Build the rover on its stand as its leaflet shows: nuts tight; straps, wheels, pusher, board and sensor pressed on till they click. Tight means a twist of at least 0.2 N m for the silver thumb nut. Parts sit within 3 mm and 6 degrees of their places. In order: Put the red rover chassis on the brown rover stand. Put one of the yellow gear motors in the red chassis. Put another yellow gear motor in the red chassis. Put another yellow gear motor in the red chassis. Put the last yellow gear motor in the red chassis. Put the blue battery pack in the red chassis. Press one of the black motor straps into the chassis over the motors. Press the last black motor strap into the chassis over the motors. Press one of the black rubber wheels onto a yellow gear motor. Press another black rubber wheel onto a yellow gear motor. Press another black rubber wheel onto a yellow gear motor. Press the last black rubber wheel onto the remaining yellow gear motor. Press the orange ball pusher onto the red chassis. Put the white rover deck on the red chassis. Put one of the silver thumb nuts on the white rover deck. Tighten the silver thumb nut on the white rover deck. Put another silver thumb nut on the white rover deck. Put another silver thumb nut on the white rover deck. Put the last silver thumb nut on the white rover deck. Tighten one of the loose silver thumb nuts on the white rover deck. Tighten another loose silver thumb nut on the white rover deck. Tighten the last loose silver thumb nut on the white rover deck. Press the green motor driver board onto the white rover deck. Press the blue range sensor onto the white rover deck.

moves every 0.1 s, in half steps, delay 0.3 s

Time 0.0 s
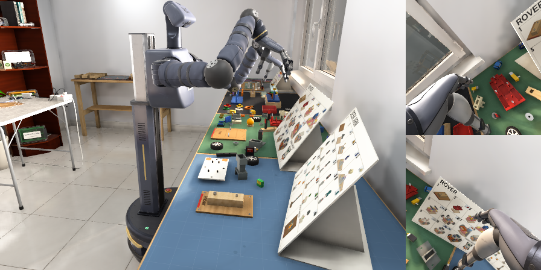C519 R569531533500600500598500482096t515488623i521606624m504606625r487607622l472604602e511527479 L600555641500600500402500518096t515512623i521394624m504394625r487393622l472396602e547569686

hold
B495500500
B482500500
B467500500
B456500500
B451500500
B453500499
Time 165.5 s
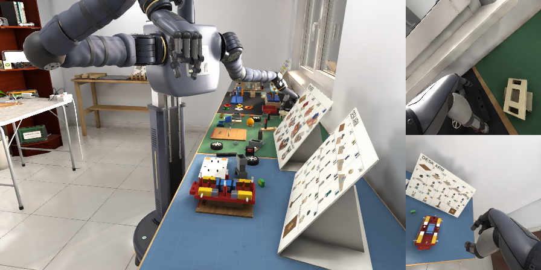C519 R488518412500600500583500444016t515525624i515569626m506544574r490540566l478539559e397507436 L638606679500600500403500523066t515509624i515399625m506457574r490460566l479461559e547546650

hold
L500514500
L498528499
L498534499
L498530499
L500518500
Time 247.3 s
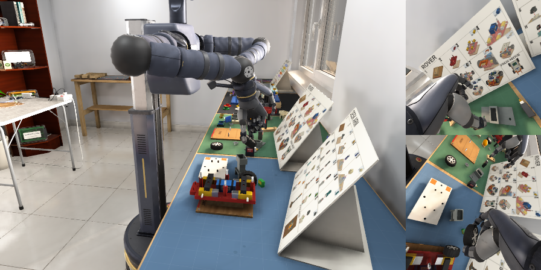C519 R533576455495593463551534579032t516515624i516578625m506545563r490543556l478542551e457509417 L562574539500600500400500509053t515500624i515407625m506456574r490460566l478461559e571510613

R486500461501534517500t501535491
R484500462503532518500
R483500463506532518500
R483500463506534518500
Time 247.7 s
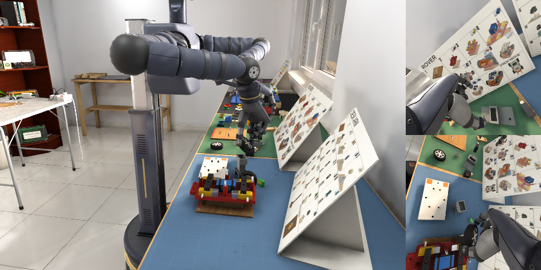C519 R530576447476591467563541567032t516515624i516578625m506545563r490543556l478542551e456508417 L562574539500600500400500509053t515500624i515407625m506456574r490460566l478461559e571510613

R480500464506534518500
R479500466507532516500
R479502466508532514500
R477502465509534515500
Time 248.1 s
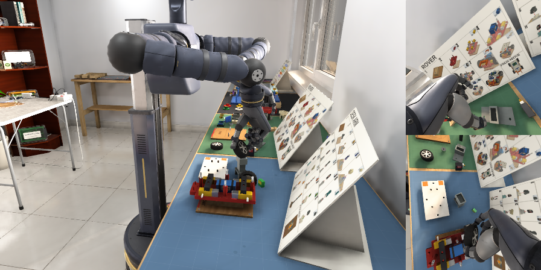C519 R526576440457588480572547551032t514515624i516578625m506545563r490543556l478542551e455507417 L562574539500600500400500509053t515500624i515407625m506456574r490460566l478461559e571510613

R474500465509534515500
R473500467509532515500
R472502469511532513500t504535491
R470502468512534512500e485498502
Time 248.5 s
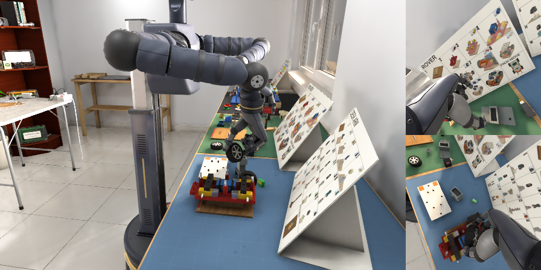C519 R519576432442582501577554533032t514515624i516578625m506545563r490543556l478542551e452505418 L562574539500600500400500509053t515500624i515407625m506456574r490460566l478461559e571510613

R470502468513534513500
R470500468514532511500
R469504467514532511500
R470506468515534509500
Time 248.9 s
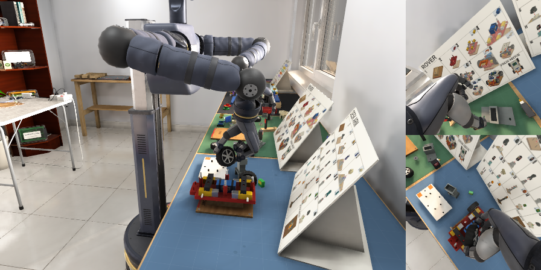C519 R513576425437574523578560519032t514515624i516578625m506545563r490543556l478542551e449504418 L562574539500600500400500509053t515500624i515407625m506456574r490460566l478461559e571510613

R469510470515534509500
R469512467515532509500
R469520467516532508500t505535491
R470528468516534505500
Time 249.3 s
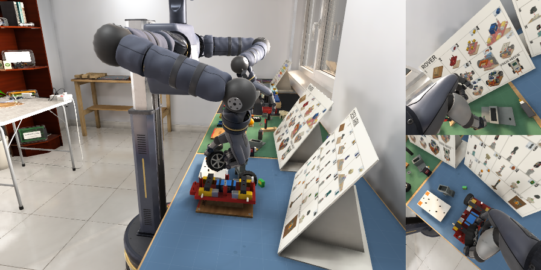C519 R506577419441565547576565506032t514515624i516578625m506545563r490543556l478542551e447503419 L562574539500600500400500509053t515500624i515407625m506456574r490460566l478461559e571510613

R472544466516532505500
R473560467516530505500
R479572473512526503500
R485576479509522501500
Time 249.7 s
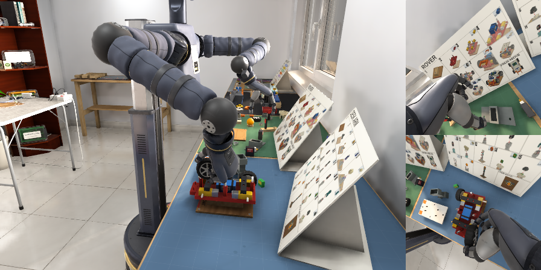C519 R501580414451556566573568497032t515515624i516578625m506545563r490543556l478542551e446503419 L562574539500600500400500509053t515500624i515407625m506456574r490460566l478461559e571510613

R492568498506514501500
R497552512503508502500
R499528513
hold
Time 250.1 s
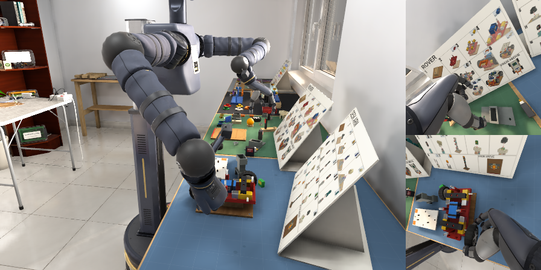C519 R497595408464548580570570490032t516515624i515578625m506545563r490543556l478542551e453509417 L562574539500600500400500509053t515500624i515407625m506456574r490460566l478461559e571510613

hold
hold
hold
hold
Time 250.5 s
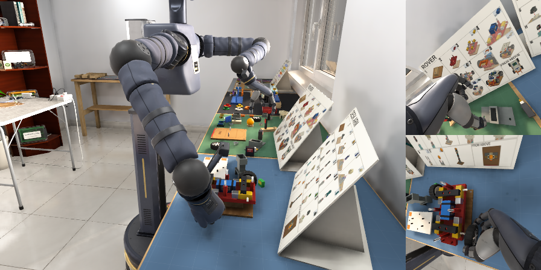C519 R496602410467546582569571489032t516515624i515578625m506545563r490543556l478542551e456512417 L562574539500600500400500509053t515500624i515407625m506456574r490460566l478461559e571510613

hold
R503498502497496501500
R507496504493494500500
R506496509493494500500
R504498512496494500500
R505498515497496501500
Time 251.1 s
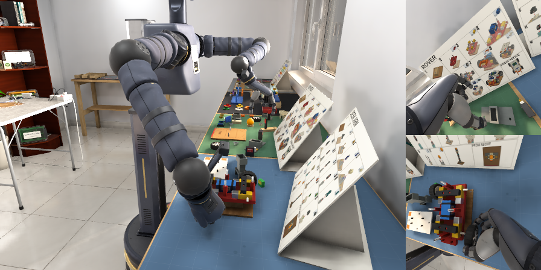C519 R497602410465547581569571489032t516515624i515578625m506545563r490543556l478542551e455511417 L562574539500600500400500509053t515500624i515407625m506456574r490460566l478461559e571510613

R502500515
R502500515
R502500515
R503500518
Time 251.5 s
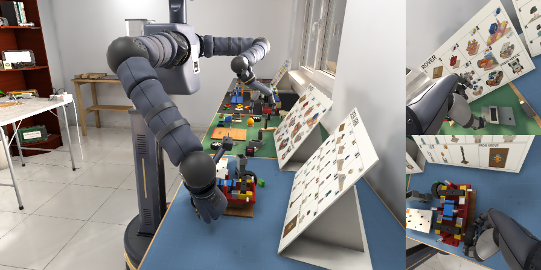C519 R498602412462550578570571489032t516515624i515578625m506545563r490543556l478542551e454510417 L562574539500600500400500509053t515500624i515407625m506456574r490460566l478461559e571510613

R502502520
hold
hold
R502500501
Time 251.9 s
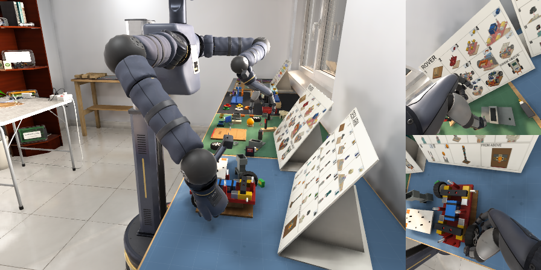C519 R498601414462550578569571488032t514515624i515578625m506545563r490543556l478542551e453509417 L562574539500600500400500509053t515500624i515407625m506456574r490460566l478461559e571510613

R500498496
R500498493
R500498493
R500500493
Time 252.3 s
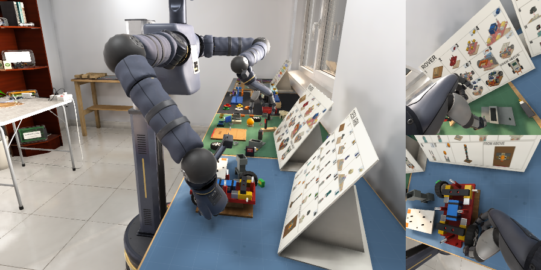C519 R498602415462550578569571488032t516515624i515578625m506545563r490543556l478542551e453509417 L562574539500600500400500509053t515500624i515407625m506456574r490460566l478461559e571510613

hold
hold
R500498496
hold
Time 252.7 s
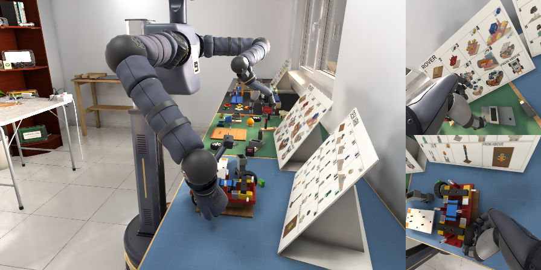C519 R498602415462549578569571489032t517515624i516578625m506545563r490543556l478542551e454509417 L562574539500600500400500509053t515500624i515407625m506456574r490460566l478461559e571510613

Rt501535491
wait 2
Rt500518497i501482497
Rt501500500i500499500
Rt500499500i500501500
Rt500498500i500502500
Rt500497500i500503500
R499500497t499492500i500507500m500499503r500499502l500499501
Rt499490500i500511500m500499507r501496503l501497503
Rt499494500i500507500m500498507r500499505l501498505
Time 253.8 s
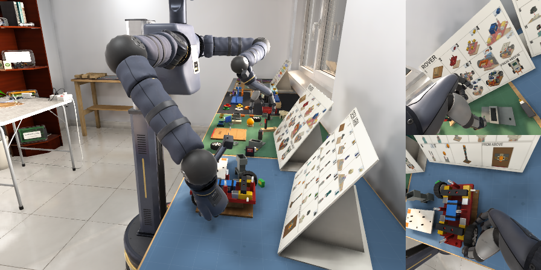C519 R498601414462550578569571488036t517512625i516581625m506545563r490543556l478542551e454509417 L562574539500600500400500509053t515500624i515407625m506456574r490460566l478461559e571510613

Rt499499500i500501500m500500506r500499504
Rm500500504r500501505l500500502
Rm500500503l500500502
Rm500500502r500500503
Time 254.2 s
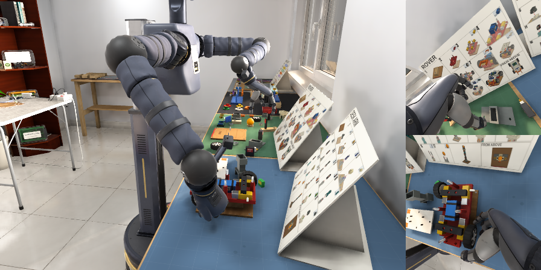C519 R498602414462550578569571488049t516503625i515591626m506543570r490541560l479539555e454509417 L562574539500600500400500509053t515500624i515407625m506456574r490460566l478461559e571510613

Rr500500502
Rl501500502
R498494492r500499501
R496484476r500499501
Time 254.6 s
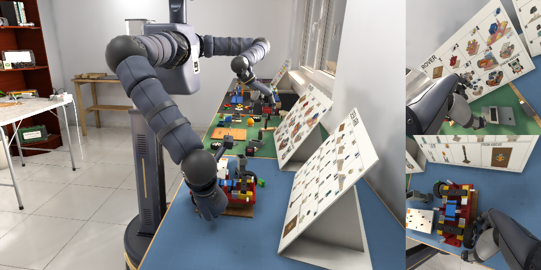C519 R498602414462550578569571488047t515504625i515589626m506544574r490541564l478539557e454509417 L562574539500600500400500509053t515500624i515407625m506456574r490460566l478461559e571510613

R495468466l500500501
R495446466
R497438475
R496446483
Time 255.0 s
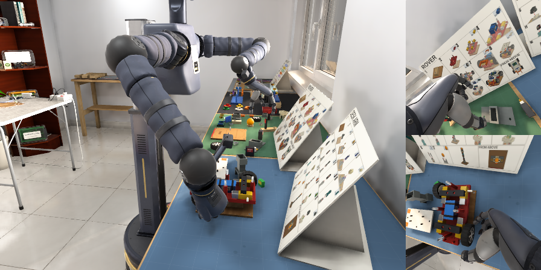C519 R497599410462550578569571488047t515504625i515589626m506544574r490540566l479539559e454509417 L562574539500600500400500509053t515500624i515407625m506456574r490460566l478461559e571510613

R498464492
R499484497
hold
hold
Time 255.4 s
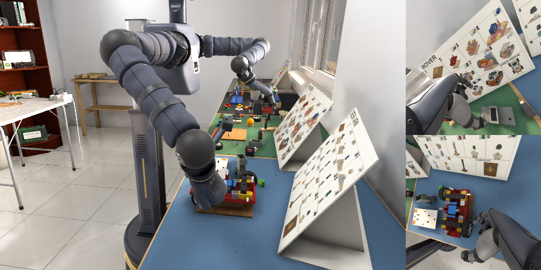C519 R497587405462550578570571488047t515504625i515589626m506544574r490540566l479539559e451506418 L562574539500600500400500509053t515500624i515407625m506456574r490460566l478461559e571510613

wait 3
Ri500501500m500500501
Rt500496500i502505500m499501512
Rt500490500i505509500m498510532
Rt500486499i506511500m499539546
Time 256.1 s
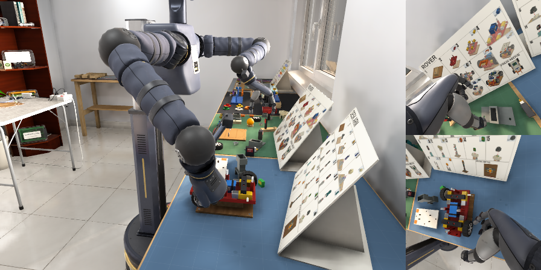C519 R497586405462550578569571488047t515504625i515589626m506544574r490540566l479539559e450506418 L562574539500600500400500509053t515500624i515407625m506456574r490460566l478461559e571510613

Rt500488498i506511499m501559537
Ri504508499m502544518
Rm502524502
Rm500511500
